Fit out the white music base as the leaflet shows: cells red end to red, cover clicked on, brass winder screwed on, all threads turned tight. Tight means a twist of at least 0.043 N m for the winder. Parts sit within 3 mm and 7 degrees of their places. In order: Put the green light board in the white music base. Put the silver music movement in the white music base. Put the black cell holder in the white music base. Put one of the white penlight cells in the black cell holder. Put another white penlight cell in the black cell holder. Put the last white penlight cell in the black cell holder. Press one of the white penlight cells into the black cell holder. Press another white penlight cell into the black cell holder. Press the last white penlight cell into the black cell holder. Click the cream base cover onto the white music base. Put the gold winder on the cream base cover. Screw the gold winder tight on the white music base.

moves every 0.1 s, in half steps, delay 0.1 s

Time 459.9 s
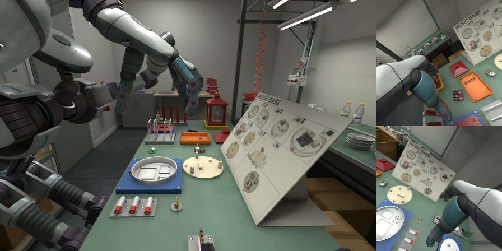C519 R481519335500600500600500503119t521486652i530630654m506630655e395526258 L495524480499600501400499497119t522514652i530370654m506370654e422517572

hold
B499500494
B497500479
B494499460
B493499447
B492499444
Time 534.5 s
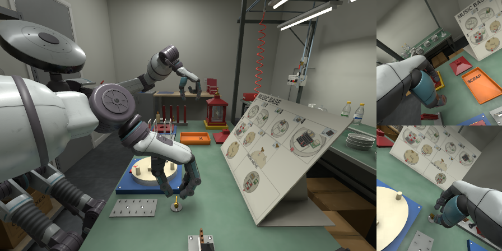C519 R490575338507600500600493507014t522541654i534575654m509576654e378522253 L500538485500600500400500497031t521478653i522407655m509446593e415524576

R500536503t500506500
R500524500i500496500m500495500
R498514499t500503500i500496500m500495500
R500506500t500505500i500496500m500495500
R500502500i500496500m500495500
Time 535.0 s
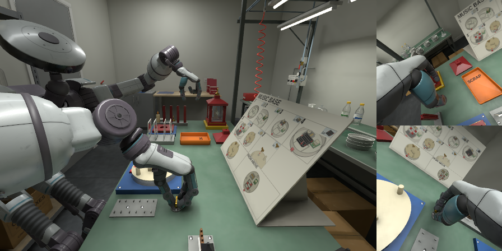C519 R490581339507600500600493506002t522547654i534570655m509568655e379524253 L500538485500600500400500497031t521478653i522407655m509446593e415524576

Rt500503499i499499500m500499499 L502500501
Rt501508496i499497498m500497497
Rt501514494i498495497m499494496
R500494500t501515495i499494498
R499482504500498500500i499494498
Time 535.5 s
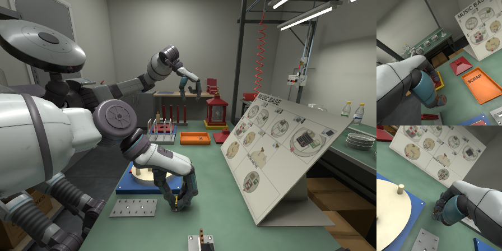C519 R490581339507600500600493506000t522549653i533569654m509568654e379524253 L500538485500600500400500497031t521478653i522407655m509446593e415524576

R493458525500492500500
R486434552500486500500e516466512
R476418585500476500500m500493497e530456520
R468416611500468500500e541450526
R464432626500464500500e551452532 L500500500
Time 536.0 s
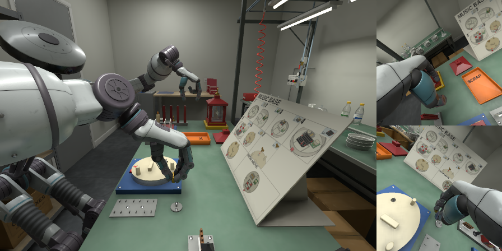C519 R486564355507600501597493522000t522549653i534569654m509568654e384516257 L500538485500600500400500497031t521478653i522407655m509446593e415524576

R463460628500462500500e557464534
R469502617500466500500e559480532
R475532596502472501500
R484538561502482501500
R491528531502490501500
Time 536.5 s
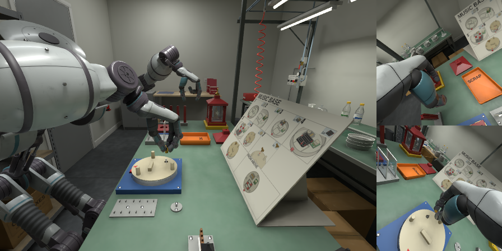C519 R478564381507600502588493547000t522549653i534569654m509568654e398511264 L500538485500600500400500497031t521478653i522407655m509446593e415524576

hold
hold
hold
R500502500
hold
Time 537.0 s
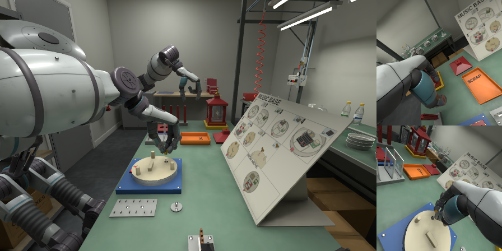C519 R478566383506600503587493548000t522549653i534569654m509568654e399512265 L500538485500600500400500497031t521478653i522407655m509446593e415524576

R501504498
R503508500
R503516500
R500522500
R500520500
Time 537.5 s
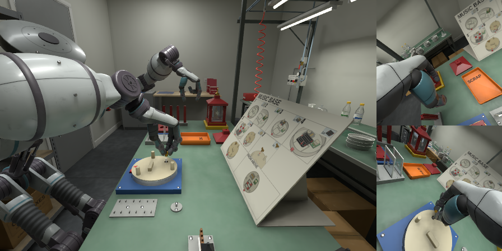C519 R478569383506600503587493548000t522549653i534569654m509568654e399513264 L500538485500600500400500497031t521478653i522407655m509446593e415524576

R501514498
R500508500
R500504500
hold
hold
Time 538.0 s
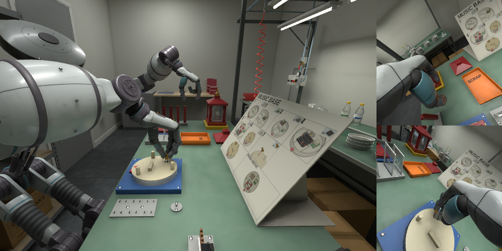C519 R478570382507600503587493548000t522549653i534569654m509568654e399514264 L500538485500600500400500497031t521478653i522407655m509446593e415524576

R500502500
R500498500
R500496500
R499494502
hold
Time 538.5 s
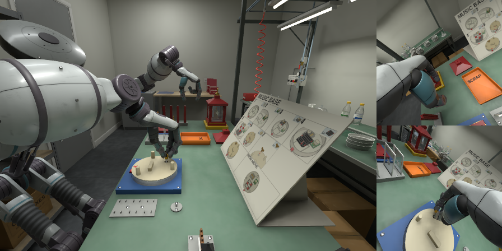C519 R478570383506600503587493548000t522549653i534569654m509568654e399514264 L500538485500600500400500497031t521478653i522407655m509446593e415524576

R499498502
R499504502
R500506500
R500508500
hold
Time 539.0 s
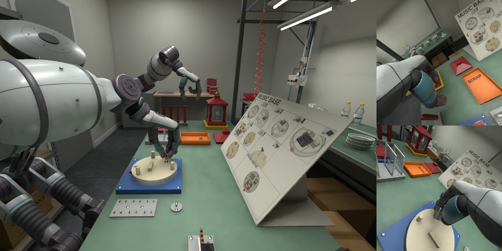C519 R478570383506600503587493548000t522549653i534569654m509568654e400514264 L500538485500600500400500497031t521478653i522407655m509446593e415524576

R500504500
R500504500e499492502
Re499492502
hold
hold
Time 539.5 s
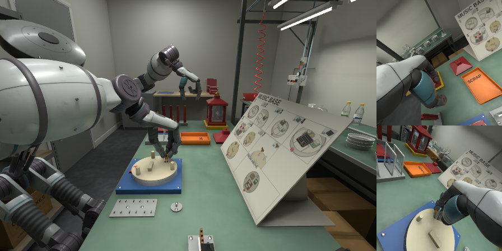C519 R478570383506600503587493548000t522549653i534569654m509568654e399513265 L500538485500600500400500497031t521478653i522407655m509446593e415524576

R500500500t502513496
R500498500
R501496498
R502494497
R502494497
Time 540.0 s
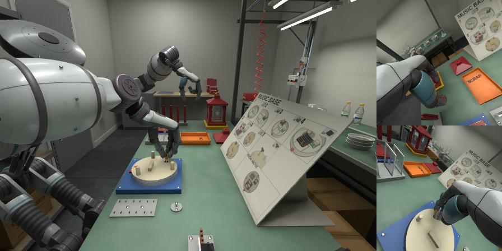C519 R478570382506600503587493548000t522549653i534569654m509568654e399513264 L500538485500600500400500497031t521478653i522407655m509446593e415524576

R501498496
R501504498
R501508498
R500508500
hold
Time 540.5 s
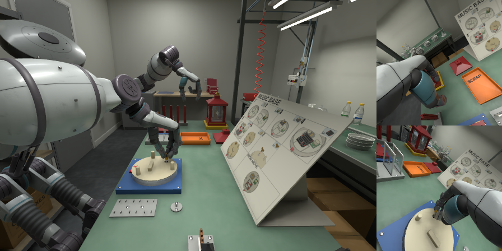C519 R478570382506600503587493548000t522549653i534569654m509568654e399514264 L500538485500600500400500497031t521478653i522407655m509446593e415524576

R500504500
hold
hold
hold
R500500500
R500498500
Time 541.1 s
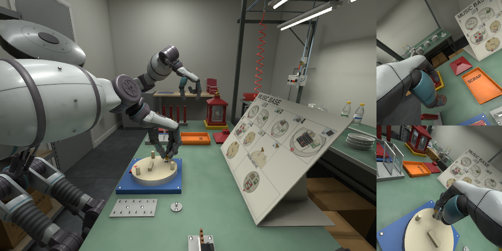C519 R478570382506600503587493548000t522549653i534569654m509568654e399514264 L500538485500600500400500497031t521478653i522407655m509446593e415524576

R500496503
R500494503
R500496503
R500498503
R500504503
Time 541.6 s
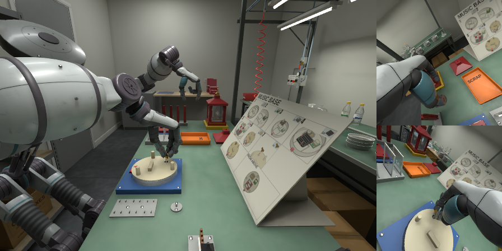C519 R478569382506600503587493548000t522549653i534569654m509568654e399513264 L500538485500600500400500497031t521478653i522407655m509446593e415524576

R500508500
R500508500
R500504500
R500504500
hold
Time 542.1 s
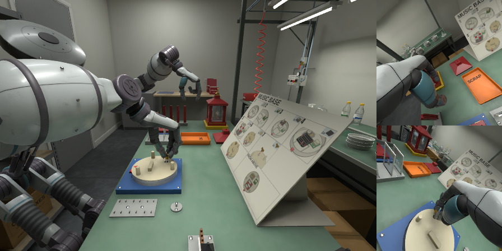C519 R478570383506600503587493548000t522549653i534569654m509568654e400514264 L500538485500600500400500497031t521478653i522407655m509446593e415524576

hold
R501500498
R500498500
R498496499
R497494498
R497496498
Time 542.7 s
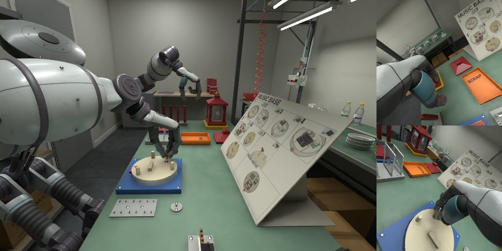C519 R478570382506600503587493548000t522549653i534569654m509568654e399513264 L500538485500600500400500497031t521478653i522407655m509446593e415524576

R496498499
R498504499
R498506499
R500508500
R500506500
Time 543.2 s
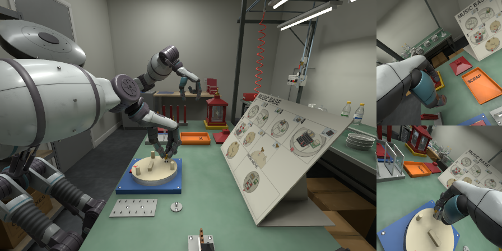C519 R478570382506600503587493548000t522549653i534569654m509568654e399514264 L500538485500600500400500497031t521478653i522407655m509446593e415524576

hold
hold
hold
R500504500
R500508500500506500500
R500508500500534500500e524514511
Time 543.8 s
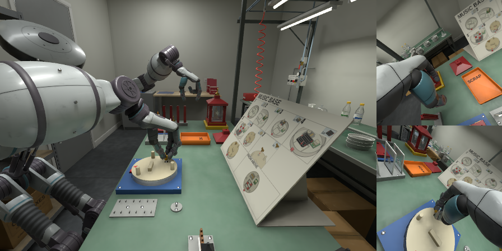C519 R478572382506600503588493547000t522549653i534569654m509568654e399515264 L500538485500600500400500497031t521478653i522407655m509446593e415524576

R499504502500564500500
R499504504500584500500
R499504504500592500500
R500504503498596499500e593454586
R500502503497598500500e595446600
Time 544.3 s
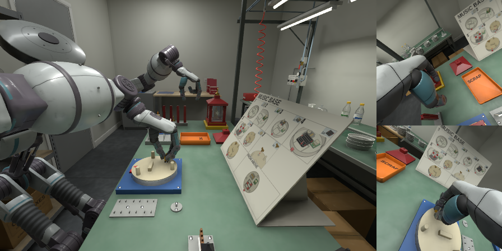C519 R478572382507600500597494478000t522549653i534569654m509568654e416510276 L500538485500600500400500497031t521478653i522407655m509446593e415524576

R502502504497600500500e592444610
R503504502497606500500e587454614
R502504504496612502500e573432626
R502504501496616502500e546400631
R502502501496618502500e527394626
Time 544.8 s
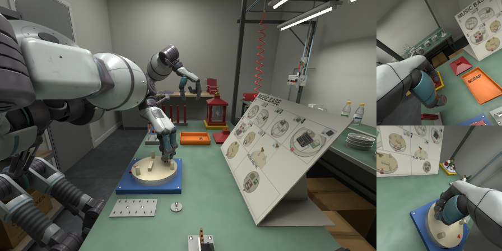C519 R478572382503600495538494408000t522549653i534569654m509568654e433493305 L500538485500600501400500497031t521478653i522407655m509446593e415524575

R503502500496620502500e525438599
R502502497499620502500e528486566
R504504495500620503500
R502504497500618503500e518518513
R501502496500618503500
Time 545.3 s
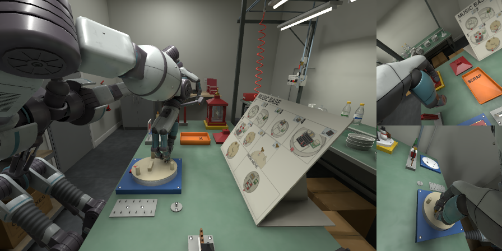C519 R478572382496600495438494422000t522549653i534569654m509568654e439487319 L500538485500600500400500497031t521478653i522407655m509446593e415524576

R501502496500618503500
R501504496502606501500
R501502496502588501500
R500502497502552501500
hold
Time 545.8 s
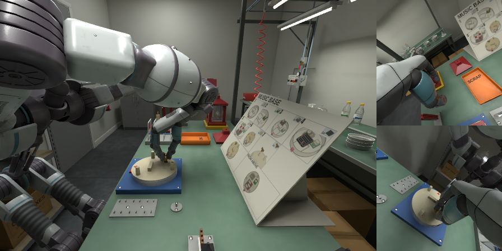C519 R478572381494600499401494492000t522549653i534569654m509568654e436490312 L500538485500600500400500497031t521478653i522407655m509446593e415524576

R500504500502504501500
hold
Rt501510497i499496499m499495498
R498500499502502501500t500503499i500498499m500498499
R497500500500504500500t500499500i500501500m500501500
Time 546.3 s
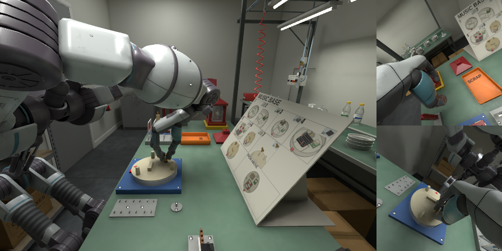C519 R478572382493600499400493494000t522548653i534569654m509568654e436491311 L500538485500600500400500497031t521478653i522407655m509446593e415524576

hold
Ri500501500m500501500
R500500500t500499500i500501500m500501500
R500498500502494501500t500497500i500503500m500503500
R500486500502464501500t500493500i500506500m500506500
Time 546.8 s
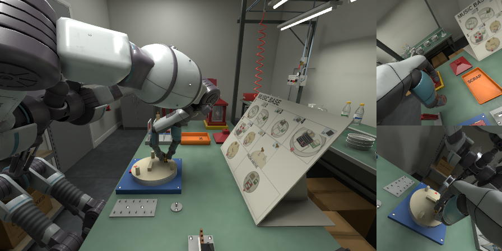C519 R478572382493600499400493494004t521546653i534571654m509570654e436491311 L500538485500600500400500497031t521478653i522407655m509446593e415524576

R499474502500432500500i500505500m500505500
R499472504498404499500t500496500i500502501e511480541
R499478504498388499500t500499500e508478536
R499488502498382499500e500480523
R497496500498382499500e490480503
